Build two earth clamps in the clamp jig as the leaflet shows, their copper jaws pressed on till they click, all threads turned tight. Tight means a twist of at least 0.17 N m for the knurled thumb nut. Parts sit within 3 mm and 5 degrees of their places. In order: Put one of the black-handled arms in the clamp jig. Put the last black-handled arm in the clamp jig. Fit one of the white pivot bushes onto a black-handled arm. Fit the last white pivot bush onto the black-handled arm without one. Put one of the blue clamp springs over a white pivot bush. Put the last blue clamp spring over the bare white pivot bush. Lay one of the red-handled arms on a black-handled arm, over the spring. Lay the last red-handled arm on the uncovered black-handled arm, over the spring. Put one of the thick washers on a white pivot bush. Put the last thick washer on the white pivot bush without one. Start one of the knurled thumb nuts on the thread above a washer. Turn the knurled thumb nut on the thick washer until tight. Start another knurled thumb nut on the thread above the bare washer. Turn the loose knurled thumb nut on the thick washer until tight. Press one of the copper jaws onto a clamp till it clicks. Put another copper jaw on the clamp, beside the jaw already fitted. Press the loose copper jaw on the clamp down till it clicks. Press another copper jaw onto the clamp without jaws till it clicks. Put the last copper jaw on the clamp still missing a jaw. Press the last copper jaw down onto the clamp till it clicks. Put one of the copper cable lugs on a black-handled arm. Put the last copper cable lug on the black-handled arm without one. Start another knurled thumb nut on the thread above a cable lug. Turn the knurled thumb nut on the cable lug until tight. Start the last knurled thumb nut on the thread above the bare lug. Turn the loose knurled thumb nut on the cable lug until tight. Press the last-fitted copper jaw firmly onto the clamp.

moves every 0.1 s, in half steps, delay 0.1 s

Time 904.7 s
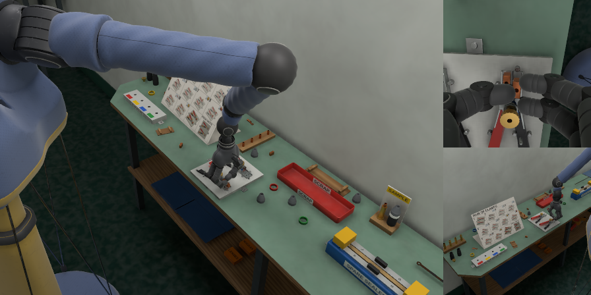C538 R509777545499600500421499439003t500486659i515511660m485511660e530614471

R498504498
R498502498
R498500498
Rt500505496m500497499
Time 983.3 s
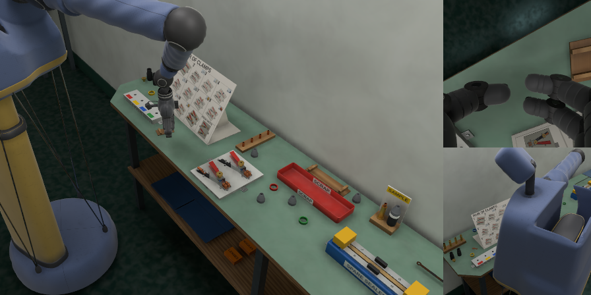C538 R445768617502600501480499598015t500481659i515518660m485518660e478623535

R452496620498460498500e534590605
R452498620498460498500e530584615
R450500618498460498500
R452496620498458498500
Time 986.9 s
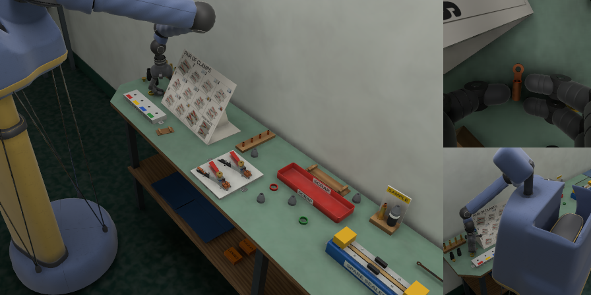C538 R429788721506600500400506499015t500481659i515518660m485518660e479651643

hold
hold
hold
R496496500
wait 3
Rt500505500i500495500m500495500
hold
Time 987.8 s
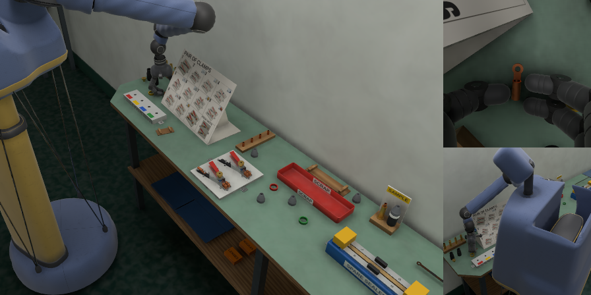C538 R429787721506600500400506499014t500481659i515517660m485517660e479651643

Rt500505500m500495500
Rt500504500i500495500m500495500
Rt500503500i500495500m500495500
Rt500499500i500500501m500498500
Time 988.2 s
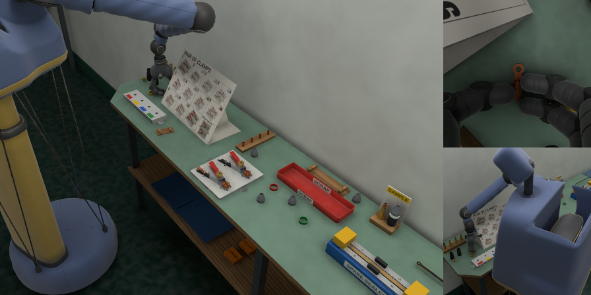C538 R429787721506600500400506499004t500486659i515513660m485513661e479651643

Rt500501498i500499499m500499498
Rt500503497i500498498m500498497
Rt500504497i500497498m500497498
hold
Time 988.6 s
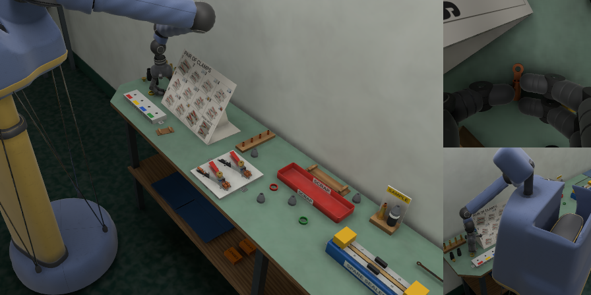C538 R429787721506600500400506499004t500486658i515512660m485512660e479651643

hold
Rt500505497m500496498
Rt500505498
hold
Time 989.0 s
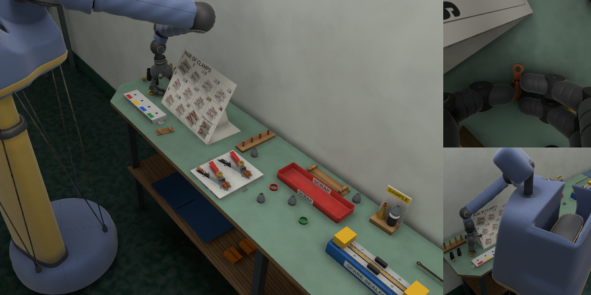C538 R429787721506600500400506499004t500486658i515512660m485512660e479651643

hold
R498488498
R498474498
R498454502
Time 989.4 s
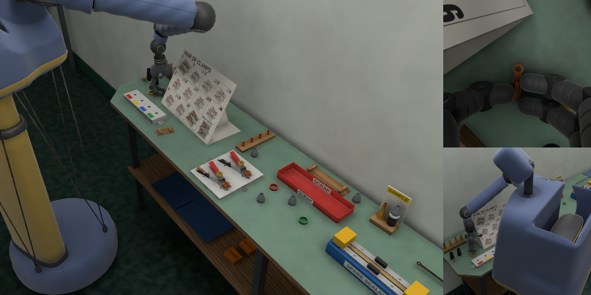C538 R429785721506600500400506499004t500486659i515512660m485512660e480650642

R502436504
R516420509500498500500
R529410517e516446493
R535410523498498500500
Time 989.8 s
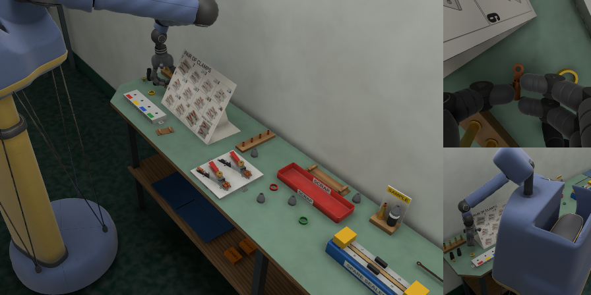C538 R433769723506600501400506498004t500486659i515512660m485512660e483641640

R539412525
R539418523498498500500
R537420523500496500500
R537420523e508454496
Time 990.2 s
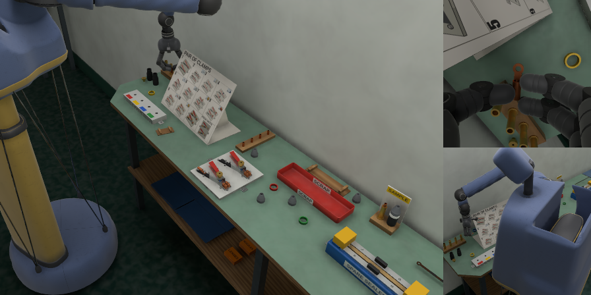C538 R442750729505600501400505496004t500486659i515512660m485512660e486630639

R537418523e506452500
R541408527498498500500e506452498
R545400527500496500500e504450500
R549394520500496498500
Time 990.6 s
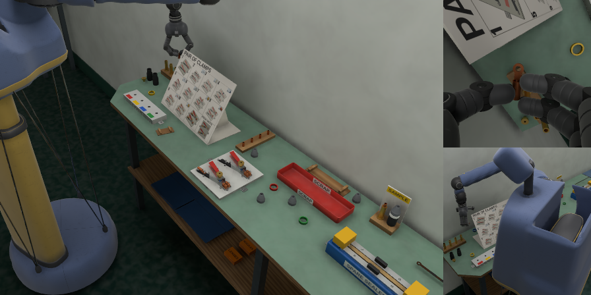C538 R452731734505600501400505494004t500486659i515512660m485512660e487619638

R548396504500496500500
R543412475500496500500
R536430445500494500500
R527454415498494500500
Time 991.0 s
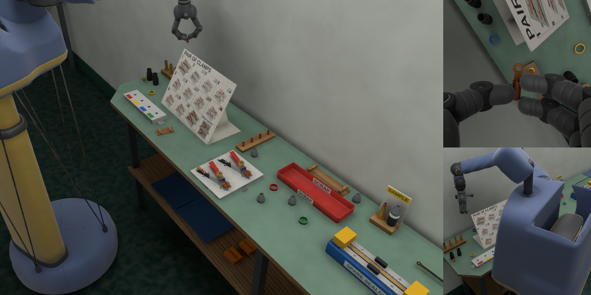C538 R462712730505600502401505490004t500486659i515512660m485512660e490610627

R516476391498496500500
R504498380500494500500
R492518378500494500500e506442392
R474540385498494500500e503450408
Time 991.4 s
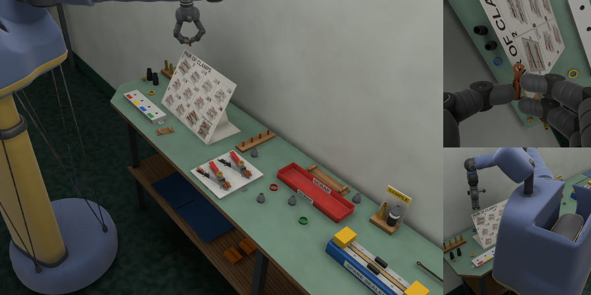C538 R464711706505600502401505486004t500486659i515512660m485512660e493605605

R458558381498494502500e499488410
R447574400500496502500e499530424
R441584424500496502500e499542458
R436590434498496502500e501544474
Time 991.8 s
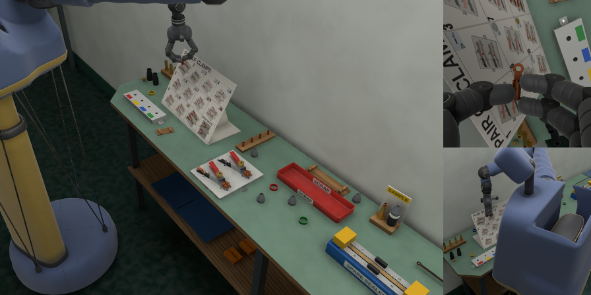C538 R454727684504600502402505482004t500486659i515512660m485512660e493607590

R434588438500496500500
R436586440500496500500
R438580442500496502500t500505496i500497499
R448566452500496502500
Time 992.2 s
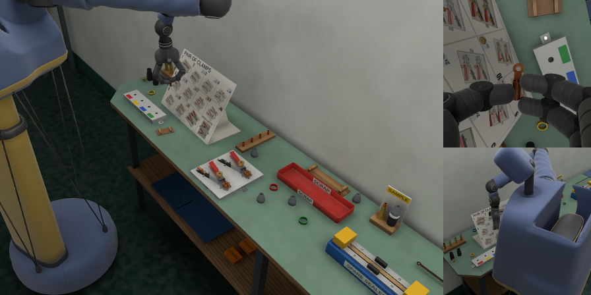C538 R440747670504600502402504479004t500486659i515512660m485512660e493617588

R459552461e498526490
R471534475
R482520487502498500500
R490508492
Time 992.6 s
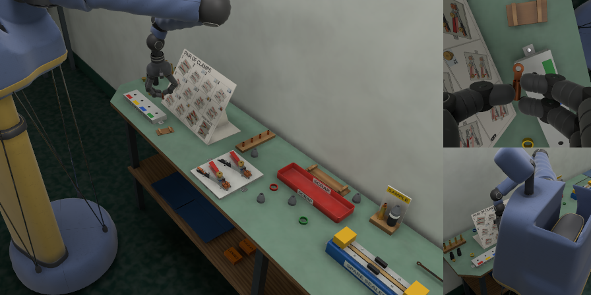C538 R434756664504600502403504477004t500486658i515512660m485512660e492622588

R494500496
hold
hold
hold
B503506500
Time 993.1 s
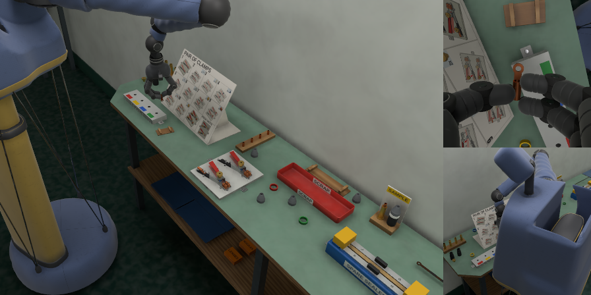C538 R434756664504600503403504477004t500486658i515512660m485512660e492622587

B508518501
B514531501
B519542501
B522548501
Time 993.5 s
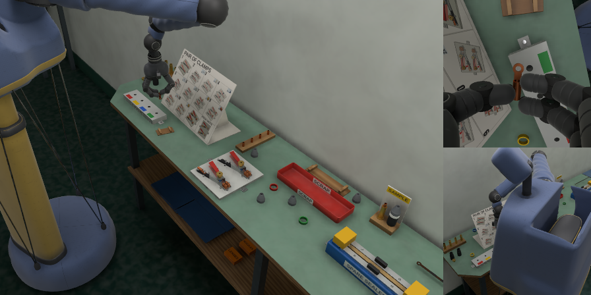C538 R430756670503600503403504477004t500486658i515512660m485512660e488622596

B522548502
B520544502
B516534501
B510521501
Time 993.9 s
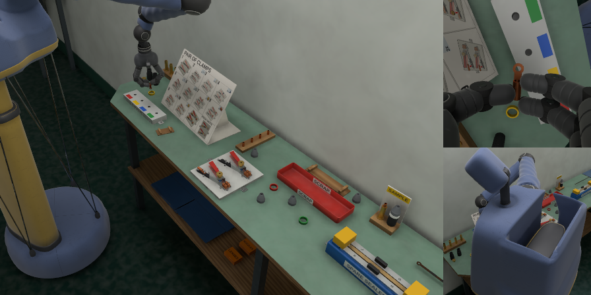C538 R414756693504600502403504476004t500486658i515512660m485512660e473622617

hold
hold
hold
hold
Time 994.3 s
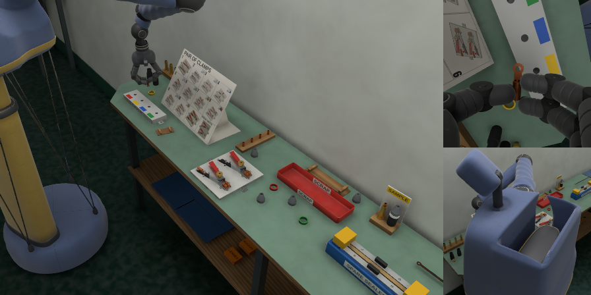C538 R413756695504600503403504477004t500486658i515512660m485512660e472622618

hold
R502496496
R513498480500498500500
R527500461500494500500
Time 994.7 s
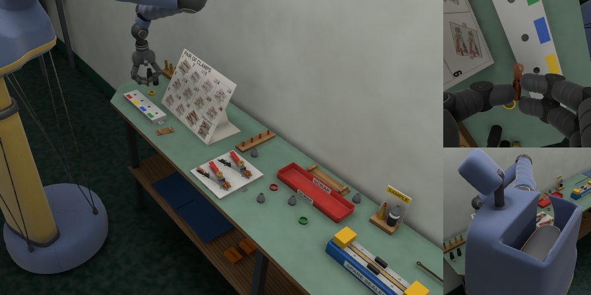C538 R414756695504600502403504476004t500486658i515512660m485512660e472622616

R542500445502490500500
R558500428502488502500
R569502416502486502500
R577502407500484500500
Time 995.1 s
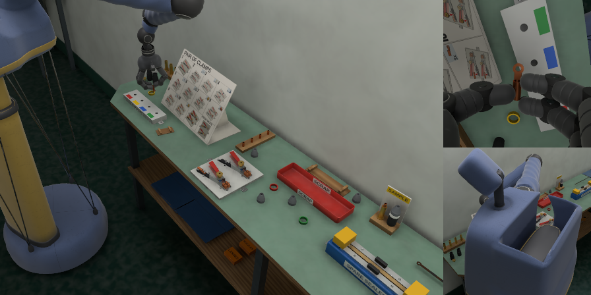C538 R423757684503600503405504470004t500486658i515512660m485512660e469620598

R581502403500484500500
R583502399502484500500
R585502399502482500500
R583502399502482500500e438482392
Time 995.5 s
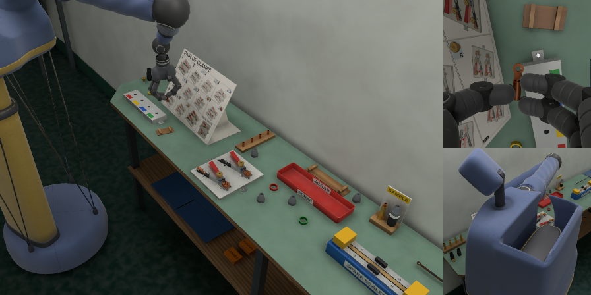C538 R444758659501600505410503457004t500486658i515512660m485512660e455615561

R583502399502484500500e439488406
R583502401502484500500e443490416
R583502401502482500500e450490432
R583502399500482498500e456492445
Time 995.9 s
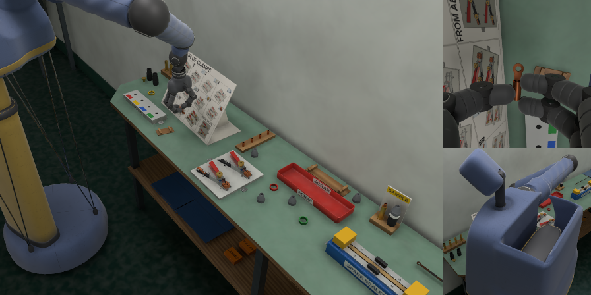C538 R463759637499600507416503445004t500486658i515512660m485512660e443612542

R585502399500482498500e465492457
R583502401502484500500e473492469
R583504399502484500500e479492477
R583508399502482498500e488494486
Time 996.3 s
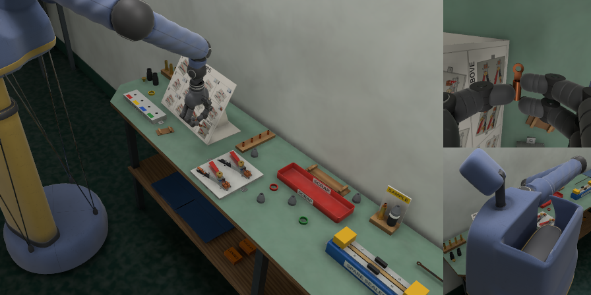C538 R480760618498600507424503436004t500486658i515512660m485512660e437611535

R579516403502484498500e500496498
R573526414500486498500e514504514
R560534428500488498500
R540544453500492498500
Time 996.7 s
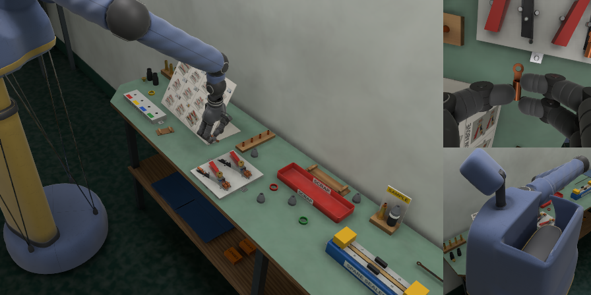C538 R498765596497600509432504426004t500486658i515512660m485512660e435610533

R521552471500494498500
R510542490
R500524498
R496508500
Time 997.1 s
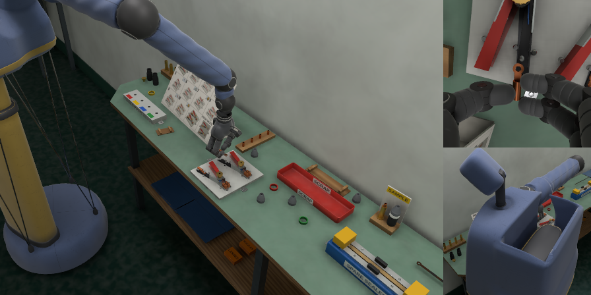C538 R505776589497600509436505423004t500486658i515512660m485512660e441611540

hold
hold
hold
hold
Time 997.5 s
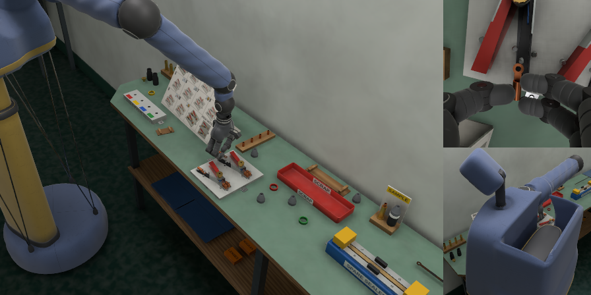C538 R505777589497600509436505423004t500486658i515512660m485512660e441611540

hold
R498502498
R498506496500502500500
R498506496
R498504498e519498521
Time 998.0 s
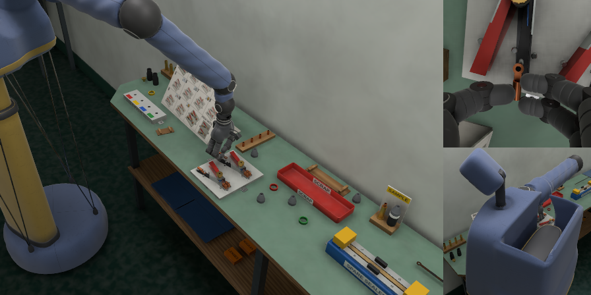C538 R505778588497600509435505424004t500486658i515512660m485512660e442611541

R498502498500502500500t500504498i500496498m500495497
R498500498
hold
R496498498
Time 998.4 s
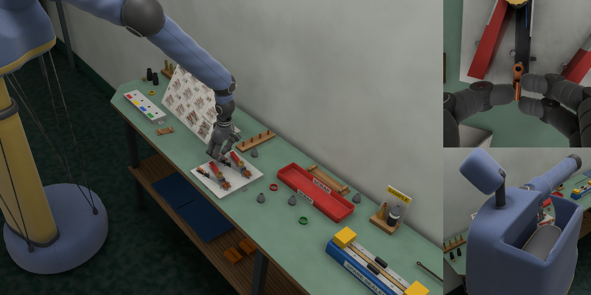C538 R505780588497600509435505424004t500486658i515512660m485512660e443611542

hold
hold
R498496498
R496496496
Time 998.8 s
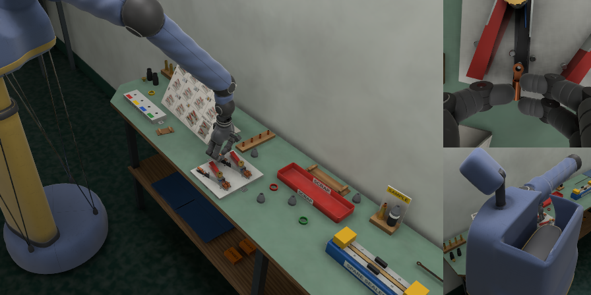C538 R505780588497600509435505424004t500486659i515512660m485512660e443611542

R496498498
R498502498
R498504500
R498506500
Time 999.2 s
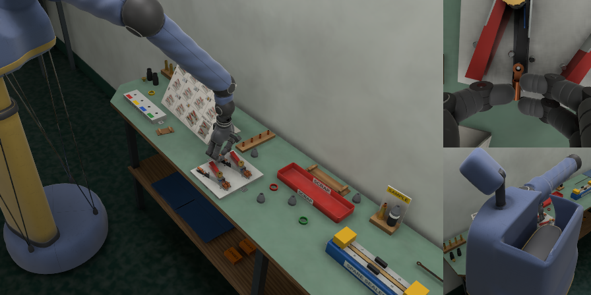C538 R505780587497600509435505424004t500486659i515512660m485512660e443611543

R498506500
R496504500
R496502500
hold
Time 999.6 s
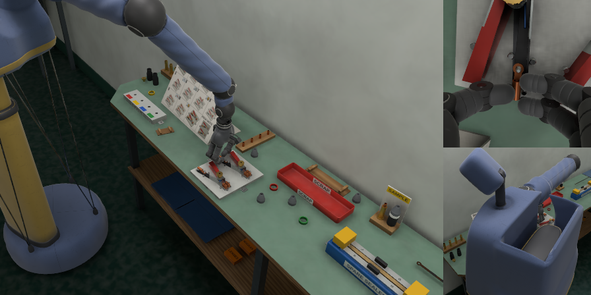C538 R505782587497600509435505424004t500486659i515512660m485512660e444611544

hold
Rt500504498i500498499m500497499
Rt500501500i500499500m500499500
Rt500499500i500501500m500501500
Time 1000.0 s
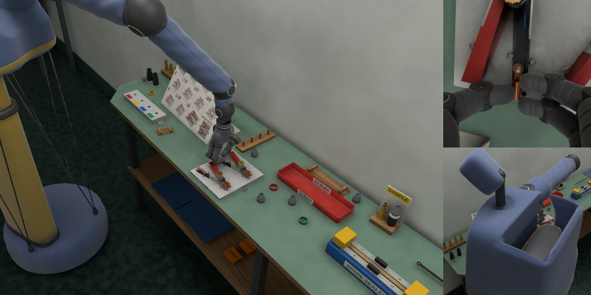C538 R505783588497600509435505424004t500486659i515512660m485512660e445611544

Rt500497500i500502500m500502500
Ri500503500m500503500
hold
Rm500503500
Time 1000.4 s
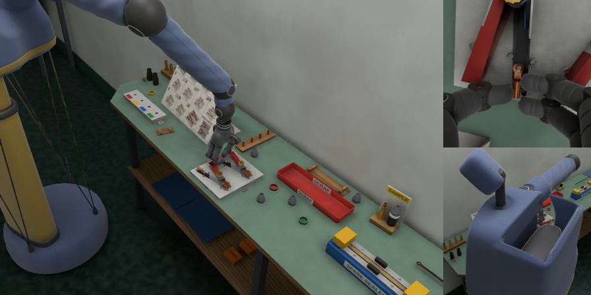C538 R505783588497600509435505424008t500483659i515514660m485513660e445611544

hold
hold
R498488498
R498478498498498498500m500502501
R496470500492498496500i500501500m500501501
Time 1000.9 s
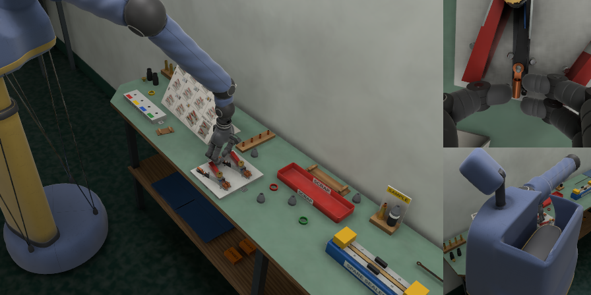C538 R505782587497600509435505425010t500483659i515515660m485515659e444611544

R496468504488500496500e506490508
R496472502490500496500
R496480502492500498500m500499500
R498488500
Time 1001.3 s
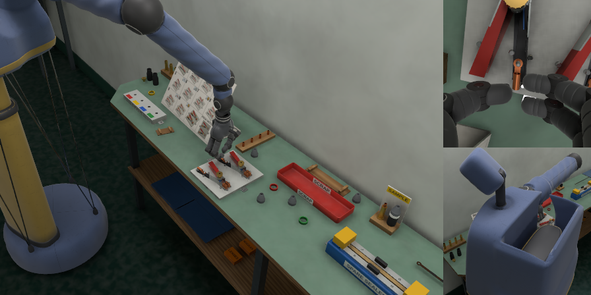C538 R505776587500600502435502424011t500483659i515515660m485516660e443609542

R498496500498500500500
hold
hold
R498484500
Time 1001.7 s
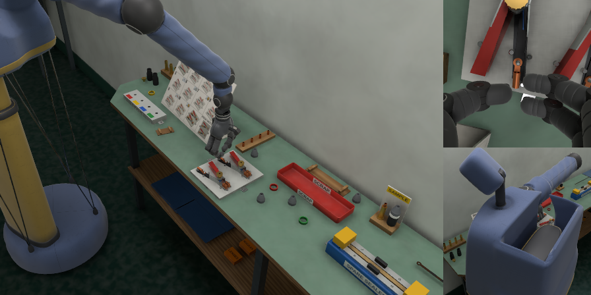C538 R505775588500600500435500424010t500483659i515516660m485515660e443609542

R494474500
R482464499500504498500
R464460499500508498500
R438470500502512500500
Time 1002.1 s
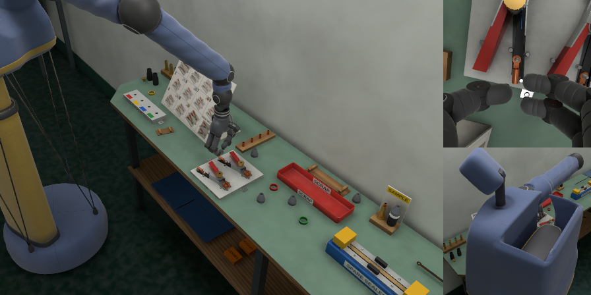C538 R503770587501600500434500425010t500483659i515516660m485515660e438606537

R414488503502516500500t500496500i500504500m500504500
R392496506500522500500t500494500i500506500m500507500e467488465
R378496510502526500500e461492461
R375494526502530500500e465494465
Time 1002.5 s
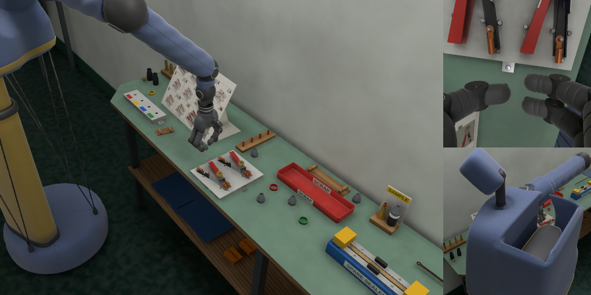C538 R483767588502600500424501435019t500479659i515519660m485519660e430603528

R378492548502532500500e481502483
R394494576502532500500e510508510
R413496597502530500500e531520529
R432494616502530500500e550528546
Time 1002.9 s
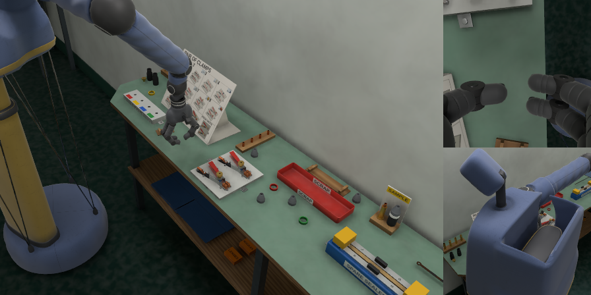C538 R458766601503600501410503456022t500477659i515521661m485522660e430604528

R446494624502528500500e562532564
R452494626504528500500e571528576
R450496624502528500500e573534584
R448492626502528500500
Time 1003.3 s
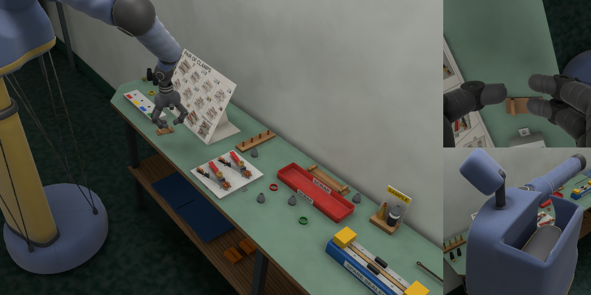C538 R446766628504600502403505477023t500477659i515521661m485522660e444611544

R450492626502528500500
R450494624504528500500
R450494622504528500500
R448492622502528500500
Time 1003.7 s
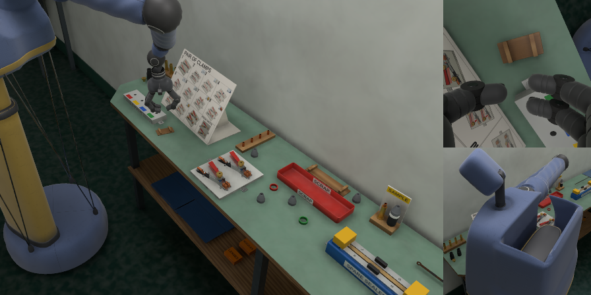C538 R435765656505600503400506499023t500477659i515521661m485522660e460618571

R448492622502528500500e553526638
R448492624504528500500e543520645
R450492626504528500500
R450492622502528500500
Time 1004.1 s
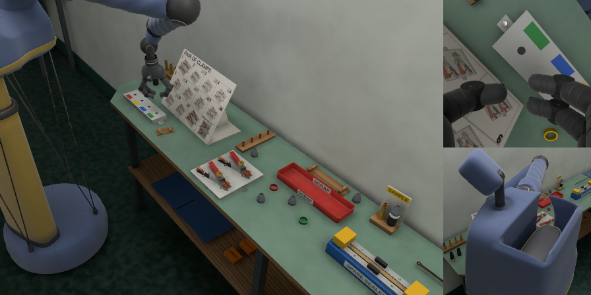C538 R426764680506600504402505517023t500477659i515521661m485522660e468623596

R450492622502528500500
R454492626504528500500e505514644
R458494627504528500500
R472492629504528500500
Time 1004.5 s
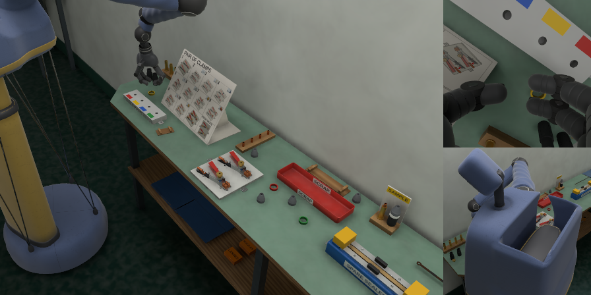C538 R414763711507600504409505541023t500477659i515521661m485522660e471628639

R486494629504530500500
R504494628504530498500e483508599
R518494627506528498500e481498591
R534492627506528500500
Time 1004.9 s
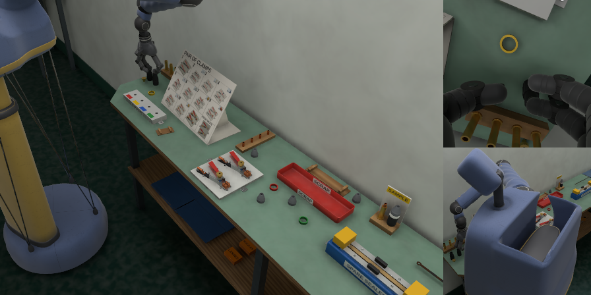C538 R413762740508600505420504560023t500477659i515521661m485522660e467630663

R544492623504528500500
R544494615504526500500
R542494607506524498500e478504561
R535494591506520498500e480502553
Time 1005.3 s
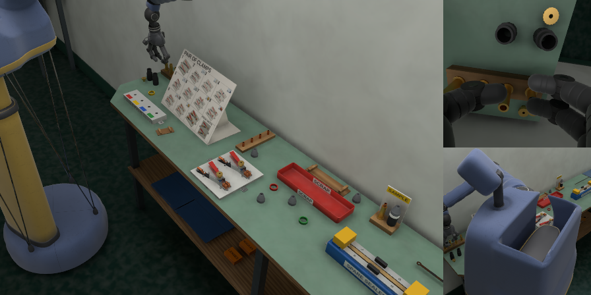C538 R421761764509600505433502574023t500477659i515521661m485522660e463631675

R528494569504516498500e483506539
R517496543504510500500e489506524
R509496526504506500500
R504496512
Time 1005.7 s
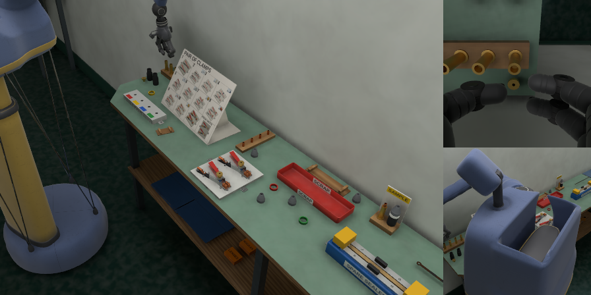C538 R428761781509599506443501582023t500477659i515521661m485522660e459631685

hold
R498498498500500498500
hold
hold
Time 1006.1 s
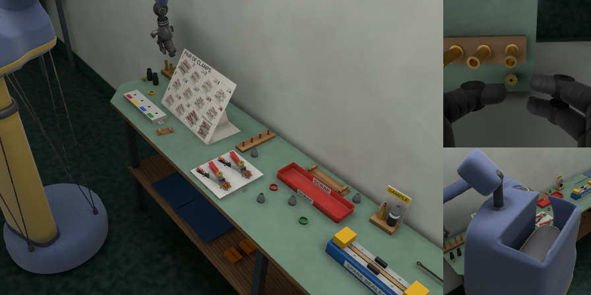C538 R429761782510599506444500583023t500477659i515521661m485522660e459631686

R504502500502500498500
R514508502502500496500
R524520501504500494500
R528532505504500494500
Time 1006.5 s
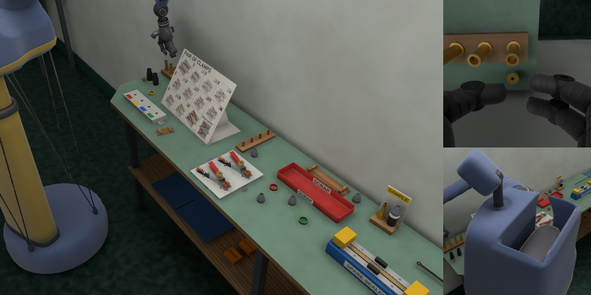C538 R432763783512599508444500583023t500477659i515522661m485522660e459633685

R526544505504500496500
R516548505
R508548504502498498500
R504546506e488524512
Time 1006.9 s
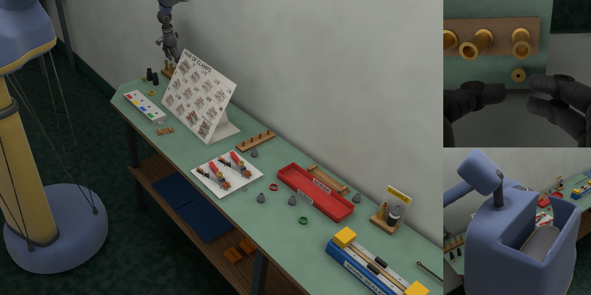C538 R437772784514599509444500583023t500477659i515521661m485522660e458637685

R502542504
R502534504
R500524500
R500516498
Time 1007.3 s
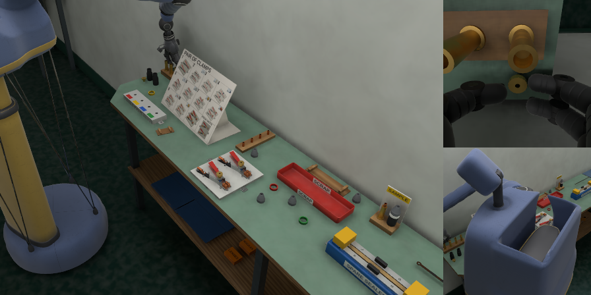C538 R438783785515598510444500583023t500477659i515521661m485522660e456643688

R498508498
R498502500
hold
hold
